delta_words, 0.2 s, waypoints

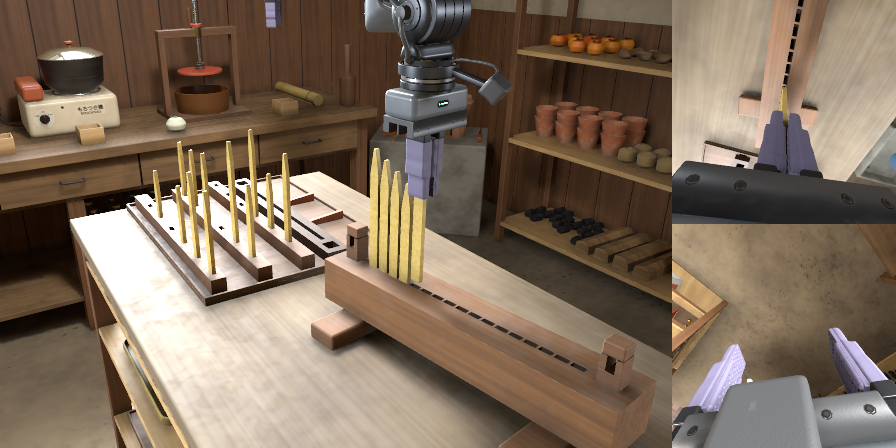R -194 183 2066, 0 100 0, 9 0 100, 94. L 106 263 745, 0 100 0, -77 0 -64, 6. Base. Camera 1376, 0 39 92, 100 1 0

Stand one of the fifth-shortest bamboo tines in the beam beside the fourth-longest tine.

R right 0 L left 1 away 1 tipaway 0 close 6 B500500500
